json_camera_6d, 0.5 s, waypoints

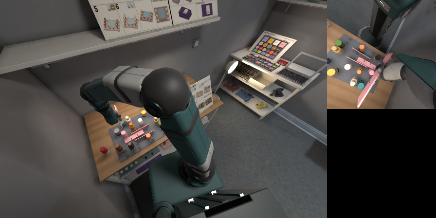R -279 44 638, -20 3 98, 27 96 2, 0, tips 40 73 97, 20 42 117, 6 40 64. Base. Head -14 53. Camera 857, 0 -60 -80
{"arm": {"position": [-0.279, 0.044, 0.638], "rotation": [0.940, -0.271, 0.205, 0.272, 0.962, 0.025], "gripper": 0.000, "thumb": [0.040, 0.073, 0.097], "index": [0.020, 0.042, 0.117], "middle": [0.006, 0.040, 0.064]}, "base": [0.000, 0.000, 0.000], "head": [-0.249, 0.922]}

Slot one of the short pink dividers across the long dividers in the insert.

{"arm": {"position": [-0.279, 0.043, 0.639], "rotation": [0.942, -0.266, 0.206, 0.267, 0.963, 0.022], "gripper": 0.001, "thumb": [0.036, 0.071, 0.099], "index": [0.020, 0.043, 0.117], "middle": [0.006, 0.040, 0.064]}, "base": [-0.030, 0.004, -0.252], "head": [-0.247, 0.922]}
